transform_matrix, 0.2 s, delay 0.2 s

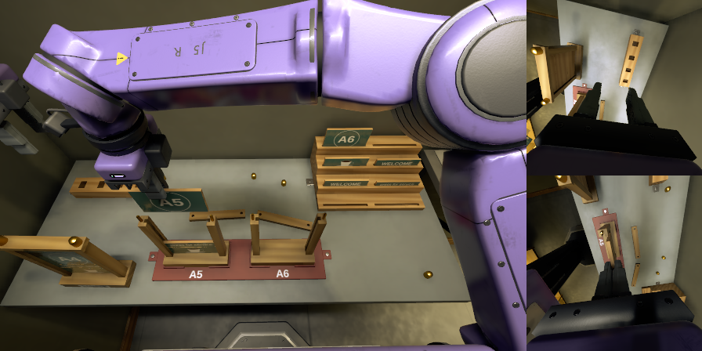R 355 172 296, 1 0 -100, 100 -1 1, 5. L 472 429 301, 0 0 -100, 100 0 0, 46. Head -1 54. Camera 123 -1 656, 58 -1 -81, -2 -100 0
right matrix: 0.009 1.000 0.006 0.355 1.000 -0.009 -0.001 0.172 -0.001 0.006 -1.000 0.296; gripper: 0.005
left matrix: 0.002 1.000 0.003 0.472 1.000 -0.002 0.000 0.429 0.000 0.003 -1.000 0.301; gripper: 0.046
head: -0.016 0.951

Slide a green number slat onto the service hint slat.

right matrix: 0.001 1.000 -0.003 0.339 1.000 -0.001 0.000 0.171 0.000 -0.003 -1.000 0.290; gripper: 0.000
left matrix: 0.002 1.000 0.003 0.471 1.000 -0.002 0.000 0.428 0.000 0.003 -1.000 0.302
